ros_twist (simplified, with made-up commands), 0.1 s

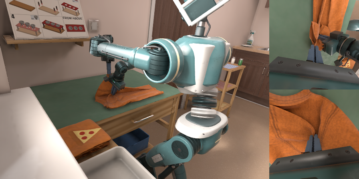R 471 159 31, 37 1 -93, 92 16 37, 3. L 534 154 154, -20 6 -98, -95 25 21, 2. Base. Camera -413 746 516, 69 -60 -39, -63 -77 7

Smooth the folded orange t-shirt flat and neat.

right_twist: {linear: {x: 0.000, y: 0.000, z: 0.000}, angular: {x: 0.00, y: 0.00, z: 0.00}}
right_gripper: {position: 0.005}
left_twist: {linear: {x: 0.000, y: 0.000, z: 0.000}, angular: {x: 0.00, y: 0.00, z: 0.00}}
left_gripper: {position: 0.000}
cmd_vel: {linear: {x: 0.000, y: 0.000}, angular: {z: 0.00}}
